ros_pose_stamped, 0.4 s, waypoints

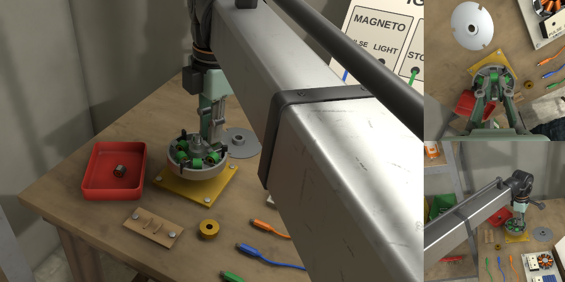R 554 -662 99, -4 3 -100, -83 55 4, 14. Base. Camera 363 -194 481, 29 -72 -62, -91 -41 5
pose: {position: {x: 0.5544, y: -0.6623, z: 0.0985}, orientation: {x: 0.473, y: -0.881, z: -0.020, w: 0.010}}
gripper: {position: 0.0138}
base: {forward: 0.0000, left: 0.0000, turn_left: 0.000}

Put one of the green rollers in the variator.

pose: {position: {x: 0.5544, y: -0.6624, z: 0.0891}, orientation: {x: 0.467, y: -0.884, z: -0.021, w: 0.010}}
gripper: {position: 0.0005}
base: {forward: -0.0003, left: 0.0000, turn_left: 0.000}
